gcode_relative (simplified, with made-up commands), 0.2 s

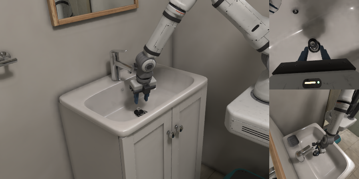R 551 251 80, 28 -11 -95, -35 -94 1, 41. Camera -188 1015 660, 64 -63 -44, -72 -69 -5

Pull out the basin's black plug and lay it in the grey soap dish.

G91 G1 X1.7 Y1.4 Z-4.3
